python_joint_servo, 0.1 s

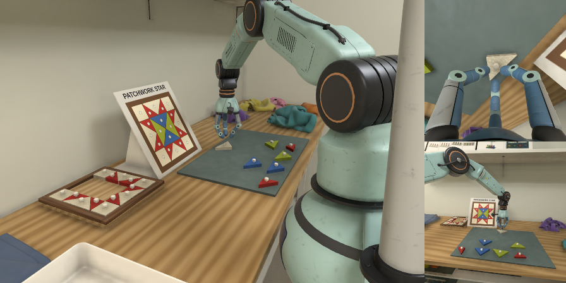R joints 46 58 62 4 56 -51, 440 -471 67, -1 0 -100, 100 5 -1, 23, tips 0 -19 147, 17 9 146, -17 10 146. Torso joints 308. Base. Camera -2 550 419, 42 -85 -33, -90 -45 1
arm.servo_j([0.801, 1.014, 1.085, 0.069, 0.986, -0.884])
arm.gripper.move(0.023)
arm.move_thumb(0.000, -0.019, 0.147)
arm.move_index(0.017, 0.009, 0.146)
arm.move_middle(-0.017, 0.010, 0.146)
torso.move(0.308)
base.move(0.000, 0.000, 0.000)

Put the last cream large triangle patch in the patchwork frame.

arm.servo_j([0.799, 1.016, 1.091, 0.068, 0.976, -0.881])
arm.move_middle(-0.017, 0.010, 0.147)
